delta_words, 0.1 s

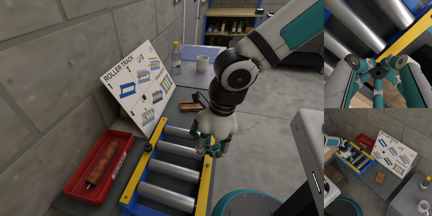R 116 407 306, -8 100 1, 87 8 -50, 24, tips 0 -19 146, 19 -6 146, 12 17 146, -12 17 146, -19 -6 146. Base. Camera 527, -3 63 77, 100 5 0

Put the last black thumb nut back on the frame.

R right 2 down 6 near 20 ccw 12 tipright 4 close 14t500513493i483506490m490485490r510485490l517506491 B500500500
